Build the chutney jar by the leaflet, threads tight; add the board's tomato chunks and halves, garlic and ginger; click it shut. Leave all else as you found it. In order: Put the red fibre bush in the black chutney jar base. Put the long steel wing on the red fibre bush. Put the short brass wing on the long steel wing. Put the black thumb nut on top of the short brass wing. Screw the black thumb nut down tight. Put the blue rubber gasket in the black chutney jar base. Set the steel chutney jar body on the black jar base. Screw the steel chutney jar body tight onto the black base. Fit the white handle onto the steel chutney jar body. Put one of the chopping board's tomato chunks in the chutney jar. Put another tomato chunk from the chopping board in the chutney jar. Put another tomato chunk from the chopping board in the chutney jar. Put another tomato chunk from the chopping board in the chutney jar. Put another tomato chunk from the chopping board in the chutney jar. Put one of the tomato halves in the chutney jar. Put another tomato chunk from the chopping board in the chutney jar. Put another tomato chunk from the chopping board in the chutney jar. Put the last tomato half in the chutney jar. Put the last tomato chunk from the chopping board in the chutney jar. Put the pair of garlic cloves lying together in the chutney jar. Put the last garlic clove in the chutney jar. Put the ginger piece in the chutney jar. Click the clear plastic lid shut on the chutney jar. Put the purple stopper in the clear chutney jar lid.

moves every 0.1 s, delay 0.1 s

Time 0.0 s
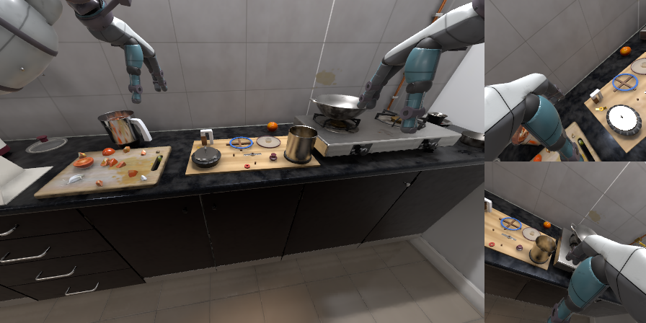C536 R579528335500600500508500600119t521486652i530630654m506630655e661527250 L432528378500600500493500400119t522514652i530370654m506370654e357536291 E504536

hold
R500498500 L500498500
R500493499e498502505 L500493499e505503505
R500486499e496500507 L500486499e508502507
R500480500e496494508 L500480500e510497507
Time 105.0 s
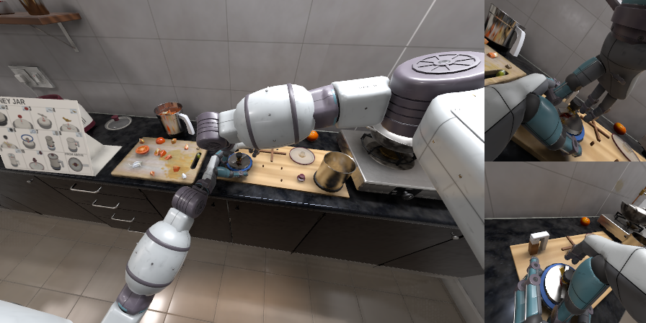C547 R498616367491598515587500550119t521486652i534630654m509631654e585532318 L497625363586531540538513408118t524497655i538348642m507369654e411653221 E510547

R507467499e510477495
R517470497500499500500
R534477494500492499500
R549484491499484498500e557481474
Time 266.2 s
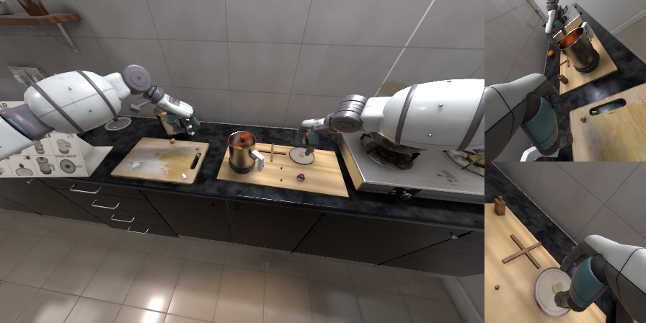C547 R571617381500600500483500599046t521525653i534591654m509591655e646523273 L450602391499599510401500486000t524457633i528430636m509446592e354556299 E510547

L514493494t500496500i500505500
Lt500496500i500504500
Lt500496500
L497500500500496500500t500501500i499495499
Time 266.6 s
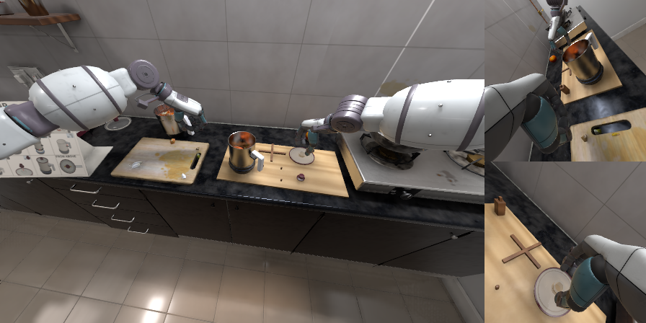C547 R571617381500600500483500599046t521525653i534591654m509591655e646523273 L451602390499600510401501485000t524453633i528434636m509446593e355556299 E510547

L490499500499480499500t500505500i499491499
L481499500498465498500t500509500i499488500
L475500499498459497500t500511500i498488500
L475500499498459497500t500512501i498489500
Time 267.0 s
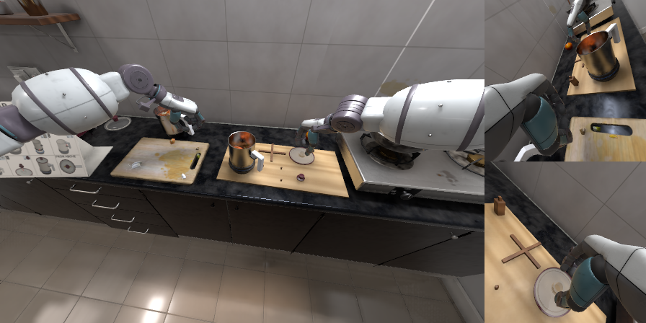C547 R571617381500600500483500599046t521525653i534591654m509591655e646523273 L443602390498600505420501440008t524462633i526421635m509446593e348554292 E510547

L477500500498459497500t500511501i499490500
L478501501498459497500
L477502502498458497500t500504499
L475503503498457497500t500501499
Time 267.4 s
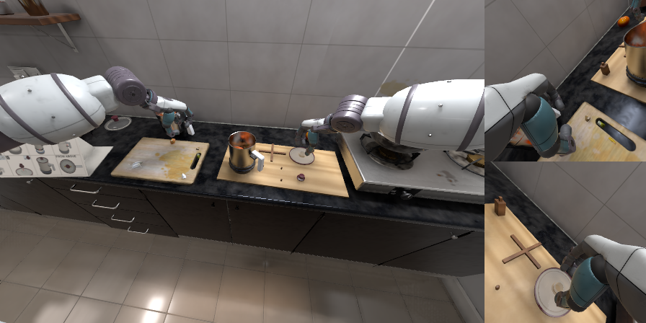C547 R571617381500600500483500599046t521525653i534591654m509591655e646523273 L434602390501600501469501405021t524471634i525413635m509446593e344552285 E510547

L473506505500456496500
L471510508502456494500
L471513510503456492500
L471516511503456492500
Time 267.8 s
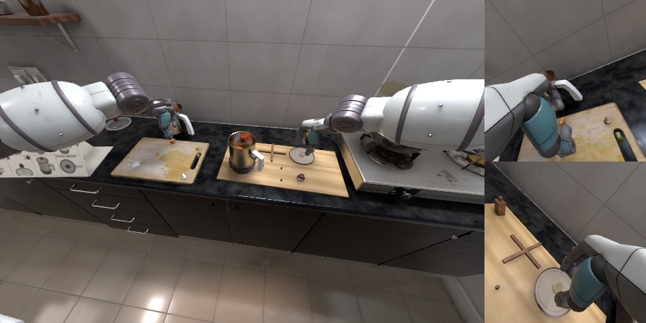C547 R571617381500600500483500599046t521525653i534591654m509591655e646523273 L424605394509600504524502403021t524471633i525413635m509446593e343554284 E510547

L472516512503456493500
L474516512503457493500
L482517514502468495500
L491517516501483498500e512510515
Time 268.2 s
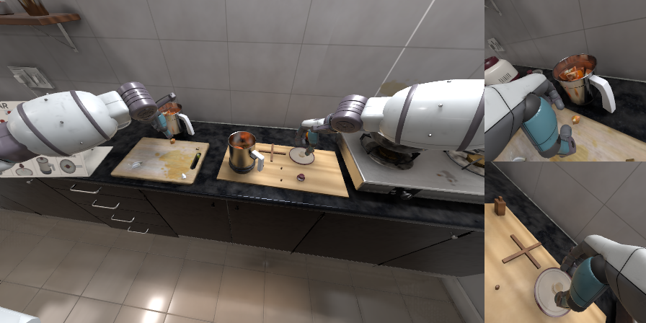C547 R571617381500600500483500599046t521525653i534591654m509591655e646523273 L414613400515598516575499434021t524471633i525413635m509446593e347560288 E510547

L497513513
L500506508
L501503503
hold
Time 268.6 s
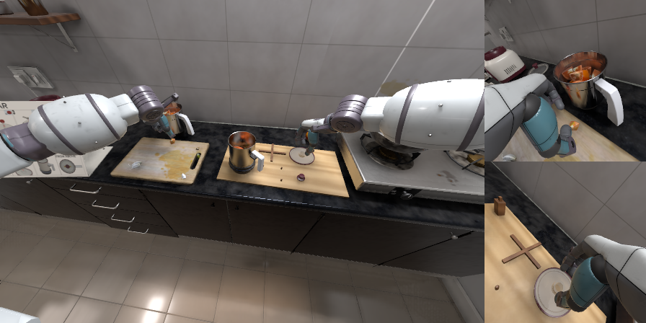C547 R571617381500600500483500599046t521525653i534591654m509591655e646522273 L414615403514598516576500435021t524471633i525413635m509446593e350562291 E510547

hold
L500508502500497500500
L499517504500494500500
L500523503
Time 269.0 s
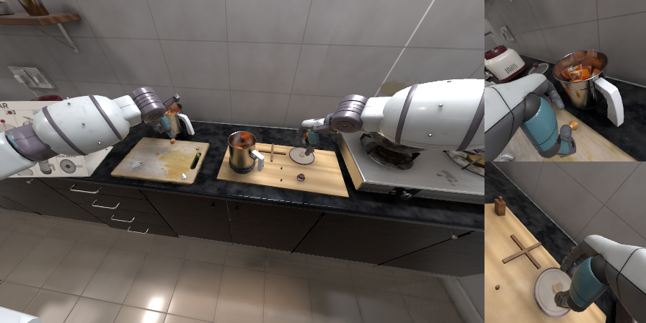C547 R571617381500600500483500599046t521525653i534591654m509591655e646523273 L413619404513598516579500439021t524471633i525413635m509446593e351564293 E510547

L500523501
L500523500
L500522500
L500518500e501503500
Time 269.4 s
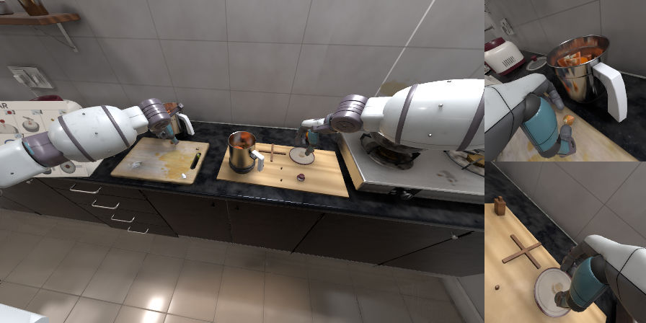C547 R571617381500600500483500599046t521525653i534591654m509591655e646523273 L414629405513598517580500440021t524471633i525413635m509446593e353568293 E510547

L500515499
L500508500
hold
hold
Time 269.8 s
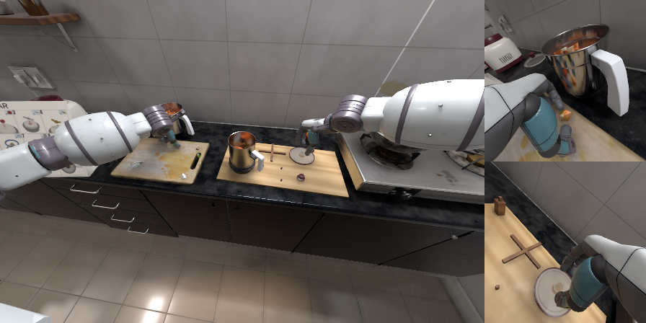C547 R571617381500600500483500599046t521525653i534591654m509591655e646523273 L413632405513598517580500440021t524471633i525413635m509446593e353568293 E510547

Lt500497500i500503500
Lt500495500i500505500
hold
Li500505500
Li501505500
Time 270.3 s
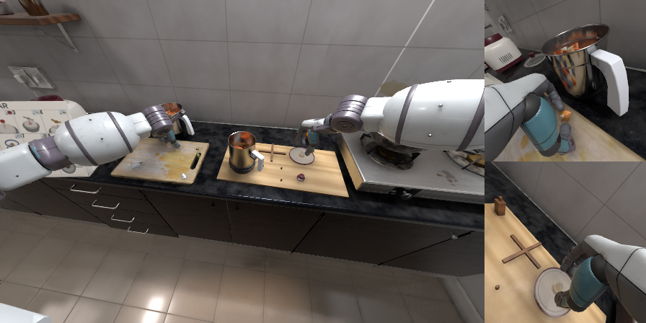C547 R571617381500600500483500599046t521525653i534591654m509591655e646523273 L413632405513598517580500440014t524467633i526418635m509446593e353568293 E510547

Lt500499500i501505500
Lt500498500i501505500
Lt500497500i500505500
Lt500496500i500505500
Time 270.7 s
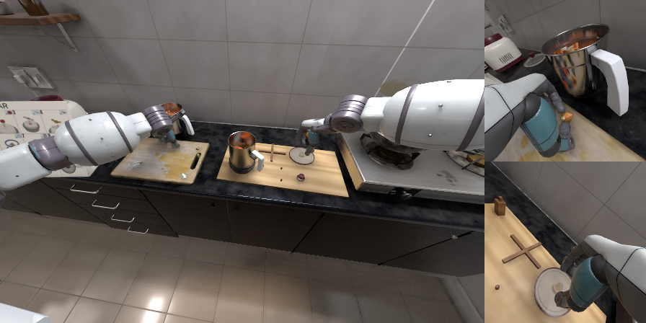C547 R571617381500600500483500599046t521525653i534591654m509591655e646523273 L413632405513598517580500440010t524465633i527423635m509446593e353568293 E510547

Lt500500499i500501499
Lt500499499i500502498m500500497
Li500501498m500501496
L500500500t500498500i500502499
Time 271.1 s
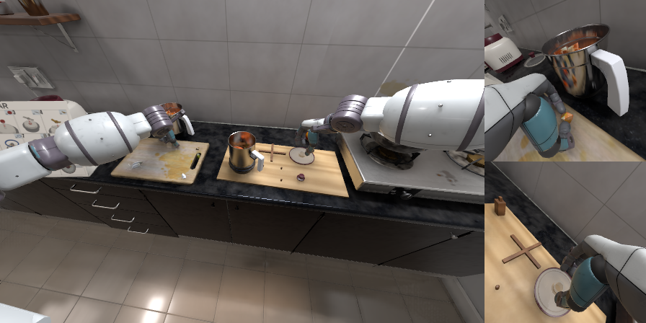C547 R571617381500600500483500599046t521525653i534591654m509591655e646523273 L413632405513598517580500440009t524465632i526424635m509446591e353568293 E510547

Lm500500496
hold
hold
L500496500
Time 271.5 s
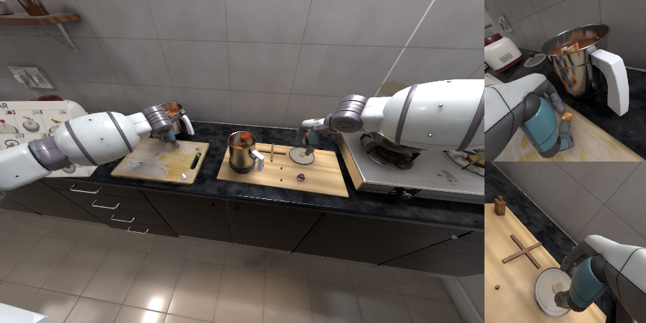C547 R571617381500600500483500599046t521525653i534591654m509591655e646523273 L413632404513598517580500440008t524464633i526423635m509446587e353568293 E510547

L500491500
L500483493
L502475481
L510469474499502501500
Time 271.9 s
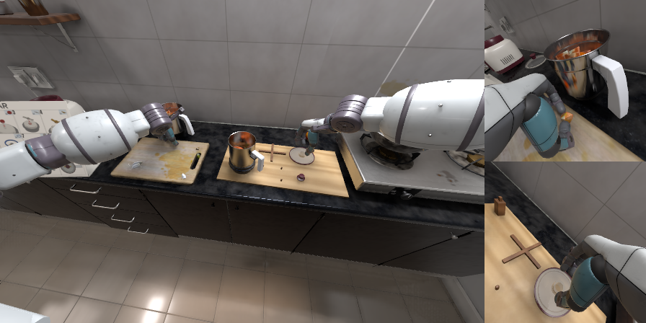C547 R571617381500600500483500599046t521525653i534591654m509591655e646522273 L414626401513598517580500440009t524464633i526423635m509446586e350566290 E510547

L522469475499507502500
L536471480498512503500e501491505
L547474484497516504500e508494514
L553474486497518504500i501503499m500499499e513497519
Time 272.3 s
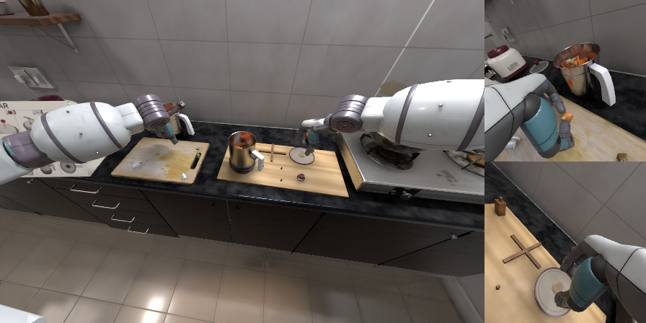C547 R571617381500600500483500599046t521525653i534591654m509591655e646523273 L424615392511598514572502430009t524464633i526423635m509446586e351562292 E510547

L555475486496518504500t500498500i501504499m500499498e516500522
L554474485497518504500e518498523
L553475485497518504500m500500498e519498524
L553474485497518504500e522497526
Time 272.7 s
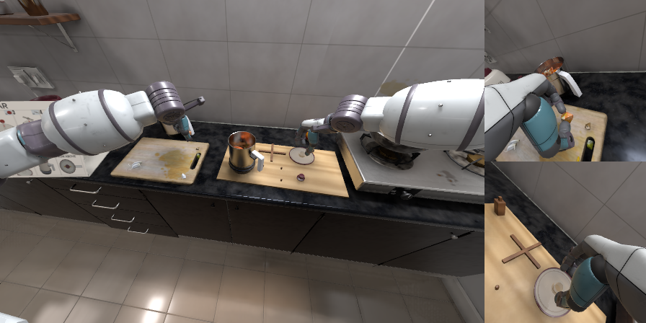C547 R571617381500600500483500599046t521525653i534591654m509591655e646523273 L447604385507599508551503414009t524464633i527424636m509445585e358562302 E510547

L554475485497518504500e524497527
L554475486497518504500e527495528
L554476485497518504500t500498499i500503499m500500501e530494529
L555479483497515503500e534495530
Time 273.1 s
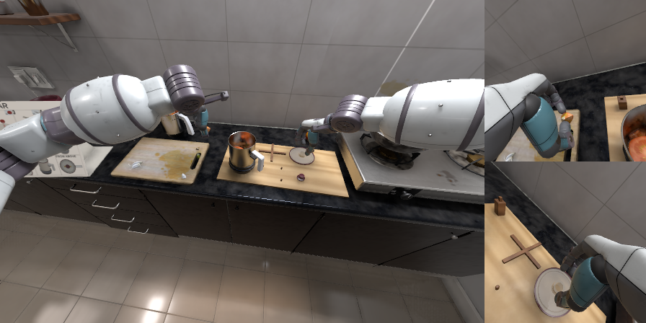C547 R571617381500600500483500599046t521525653i534591654m509591655e646523273 L469594379502600502526502404009t524464633i527424636m509445584e370560313 E510547

L557486479498510502500e540500531
L558494477499505500500e545503530
L556501477
L543510482
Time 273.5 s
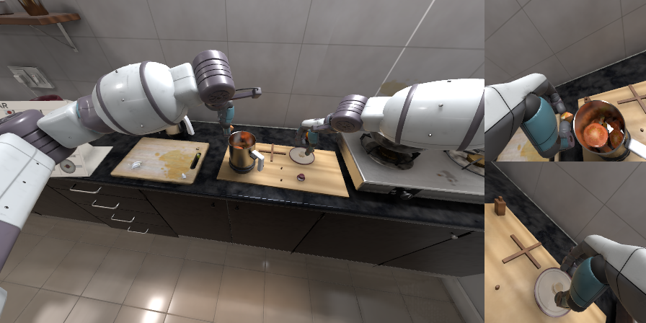C547 R571617381500600500483500599046t521525653i534591654m509591655e646522273 L495589368500600500514500401008t524464633i526424636m509445584e388561326 E510547

L522522490
L505523497
L498513500
hold
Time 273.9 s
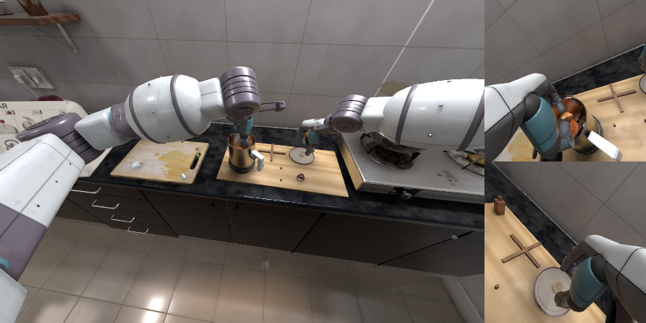C547 R571617381500600500483500599046t521525653i534591654m509591655e646522273 L501596366500600500514500401008t524464633i526424636m509445584e393566327 E510547

hold
hold
hold
L500500500t500499500i501502499
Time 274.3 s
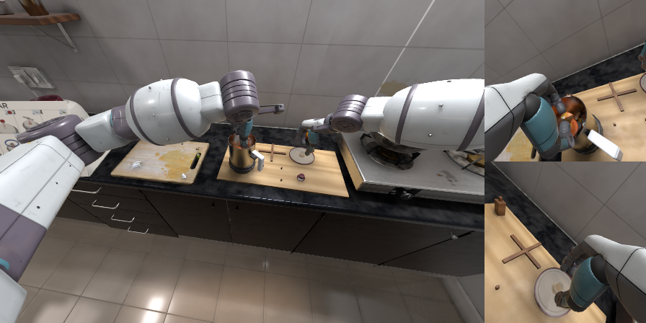C547 R571617381500600500483500599046t521525653i534591654m509591655e646523273 L501596366500600500514500401008t524464633i526424636m509445584e392566327 E510547

Li500501500
L500501500t500501500i500499500
hold
Lt500501500i500499500
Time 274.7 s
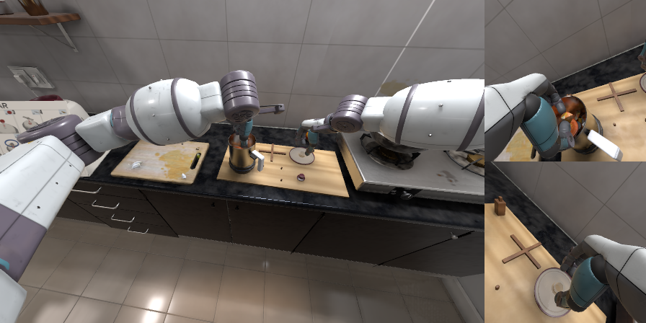C547 R571617381500600500483500599046t521525653i534591654m509591655e646523273 L501596366500600500514500401009t524464633i526424636m509445584e393566327 E510547

Lt500503500i499494499m500500503
Lt500507500i499491499m500500506
Lt500510501i499489499m500500506
Lt500511503i499489500m500500505
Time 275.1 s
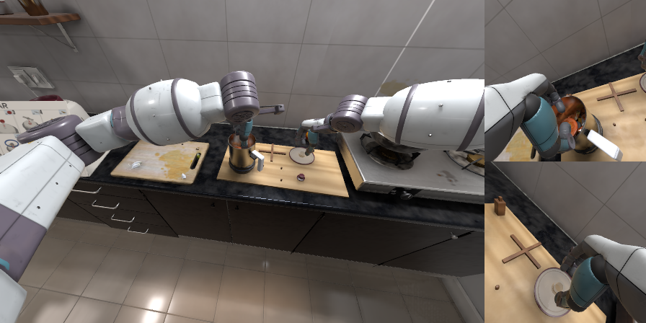C547 R571617381500600500483500599046t521525653i534591654m509591655e646523273 L501596366500600500514500401017t524469633i526417635m509446589e393566327 E510547

Lt500506502i499493500
Lt500502499
Lt500499498m500500501
hold
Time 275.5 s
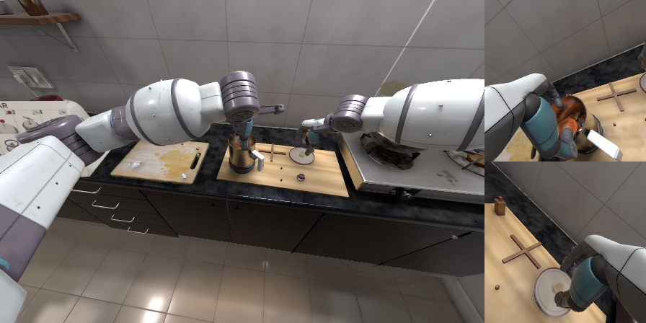C547 R571617381500600500483500599046t521525653i534591654m509591655e646523273 L501596366500600500514500401029t524476633i524408635m509446593e393566327 E510547

hold
L499499500
L491491500
L479484500500498500500e483487494
L460487500500494500500e470487485
L444496499500490500500e459493475
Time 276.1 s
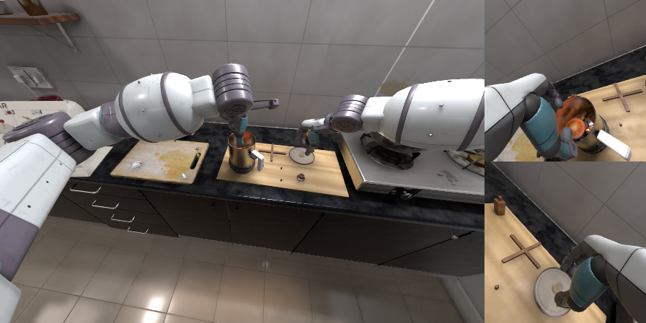C547 R571617381500600500483500599046t521525653i534591654m509591655e646523273 L489592366500600500520500402029t524476633i524408635m509446593e385562324 E510547

L437503500500490500500e453496468
L436507500499491500500e452495464
L437509500499493500500e453492460
L438511500500494501500e454491457
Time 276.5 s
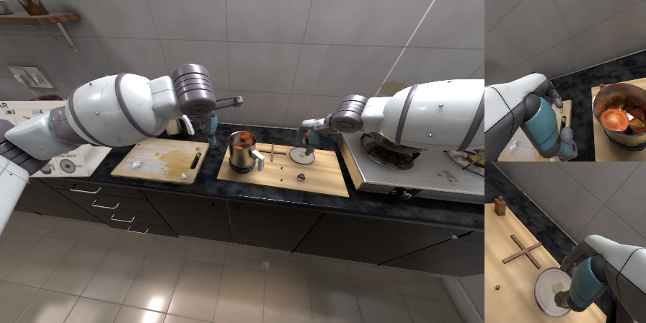C547 R571617381500600500483500599046t521525653i534591654m509591655e646523273 L462595366501600500531500405029t524476633i524408635m509446593e365560309 E510547

L438511499500494501500e457490455
L437512499500494500500e459489452
L437512500500494500500e461485451
L437512499500494500500
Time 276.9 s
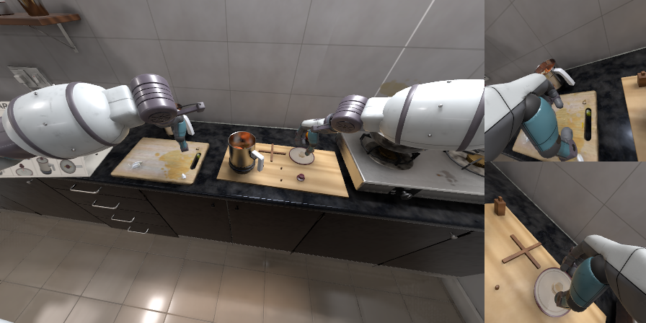C547 R571617381500600500483500599046t521525653i534591654m509591655e646523273 L439599366500600500539500408029t524476633i524408635m509446593e347555289 E510547

L438511500500494500500
L438511500500494500500
L438511500500494500500
L438511499500494500500
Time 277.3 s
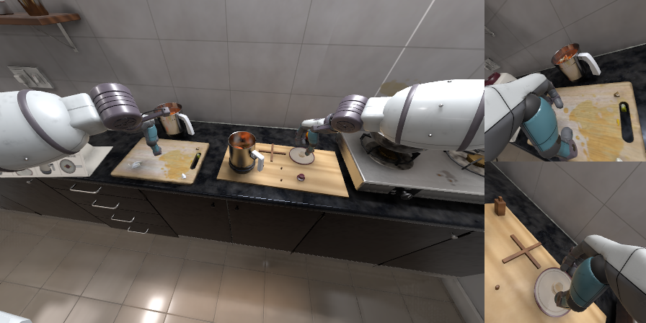C547 R571617381500600500483500599046t521525653i534591654m509591655e646523273 L413604366501600500546499411029t524476633i524408635m509446593e335548269 E510547

L438513499500494501500
L442515499501495501500
L455522500501497500500
L471528499
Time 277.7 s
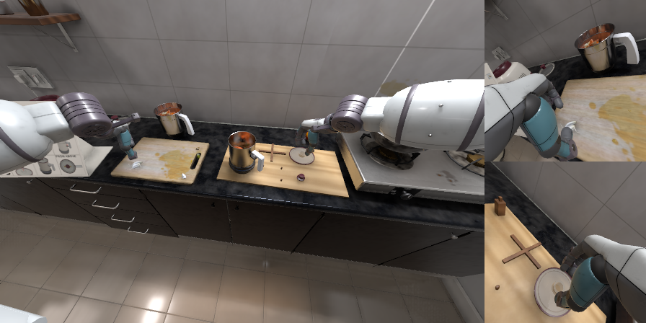C547 R571617381500600500483500599046t521525653i534591654m509591655e646523273 L388612366500600500553500415029t524476633i524408635m509446593e330540255 E510547

L487522500
L495511500
L499503500
L500501500
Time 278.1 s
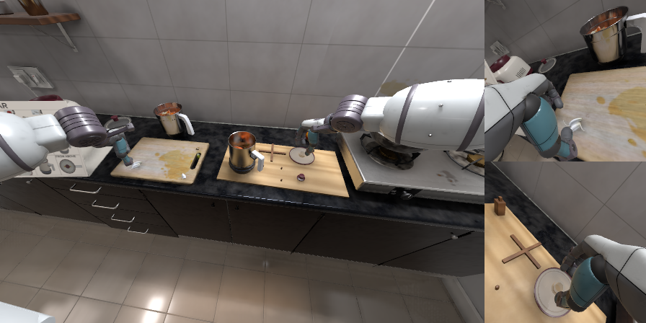C547 R571617381500600500483500599046t521525653i534591654m509591655e646522273 L385617366500600500552500415029t524476633i524408635m509446593e329540253 E510547

hold
hold
L500508500
L501516500
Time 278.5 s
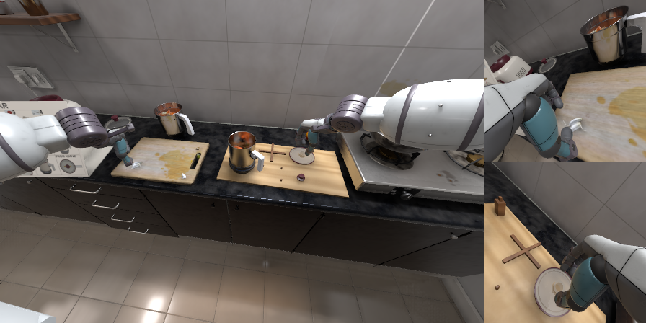C547 R571617381500600500483500599046t521525653i534591654m509591655e646523273 L385618366500600500553500415029t524476633i524408635m509446593e329540254 E510547

L501521500
L500521501
L500521500
L500520500
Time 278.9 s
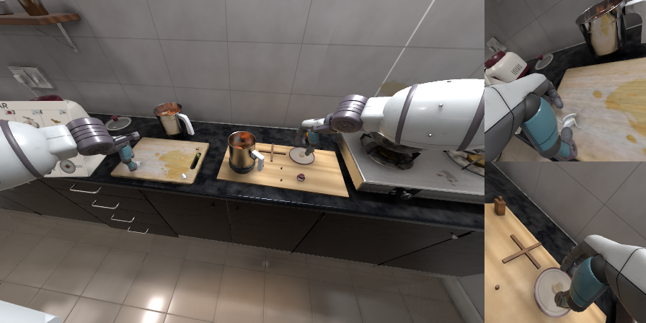C547 R571617381500600500483500599046t521525653i534591654m509591655e646523273 L386627366500600500553500415029t524476633i524408635m509446593e330543256 E510547

L500517500
L500512500
L500506500
hold
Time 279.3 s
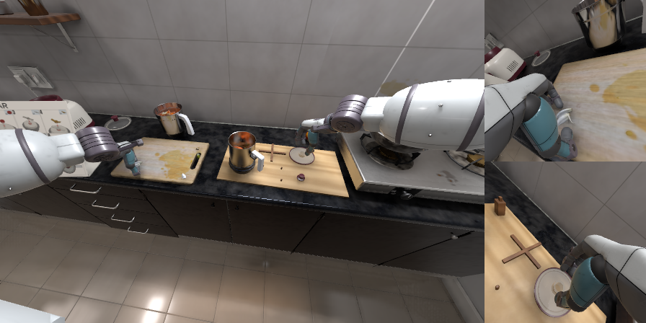C547 R571617381500600500483500599046t521525653i534591654m509591655e646523273 L386632366500600501553500415029t524476633i525408635m509446593e330544257 E510547

L500501499
hold
Lt500499500i500501500
Lt500496500i501505500
Lt500496500
Lt500495500
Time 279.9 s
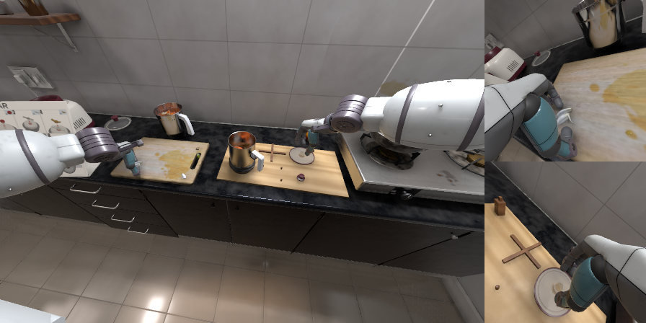C547 R571617381500600500483500599046t521525653i534591654m509591655e646523273 L386632366500600501553500415023t524473633i525412634m509446593e330544257 E510547

Lt500496500i500504501
Li500504501
Lt500498500i500504501
Lt500498500i501505500
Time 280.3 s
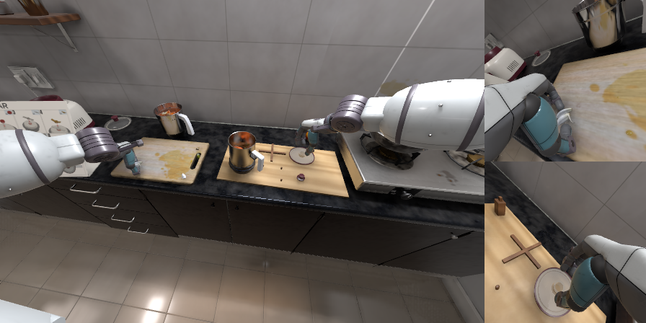C547 R571617381500600500483500599046t521525653i534591654m509591655e646523273 L386632366500600501553500415018t524469633i525416635m509446593e330544257 E510547

Lt500497500i501505500
Lt500497500i501505500
Lt500497500i500504501
Lt500497500i500504501
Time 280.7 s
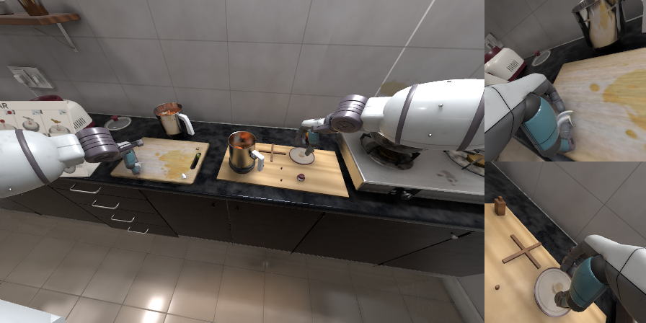C547 R571617381500600500483500599046t521525653i534591654m509591655e646523273 L386632366500600501553500415011t524465633i526422635m509446593e330544257 E510547

Lt500497500i500504501
Lt500499500i500502500
Lt500500499i500502499m500500499
Lt500499498m500500496
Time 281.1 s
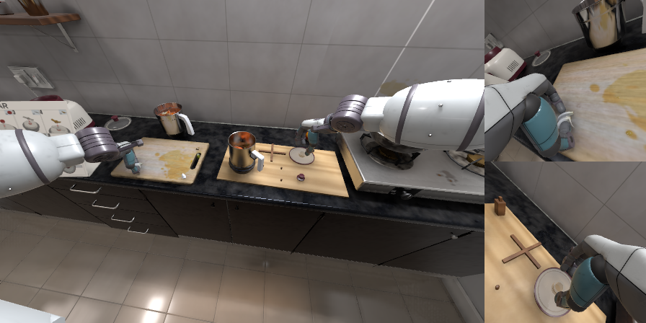C547 R571617381500600500483500599046t521525653i534591654m509591655e646523273 L386632366500600501553500415010t524465633i526424635m509446592e330544257 E510547

Lt500497499i501503499
Lm500500496
Lm500500496
Li500503499m500500496
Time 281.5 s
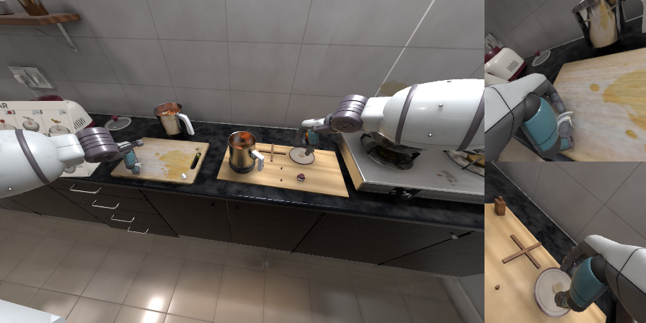C547 R571617381500600500483500599046t521525653i534591654m509591655e646523273 L386632366500600501553500415009t524464633i527424635m509445587e330544257 E510547

Lm500500496
hold
hold
Lm500500499
hold
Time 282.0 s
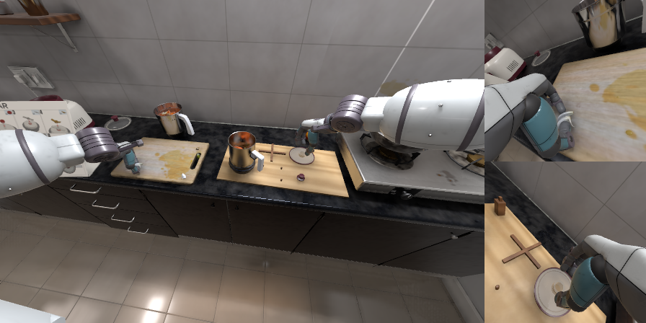C547 R571617381500600500483500599046t521525653i534591654m509591655e646523273 L386632366500600501553500415009t524464633i526424635m509445584e330544257 E510547

hold
hold
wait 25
L500500500
hold
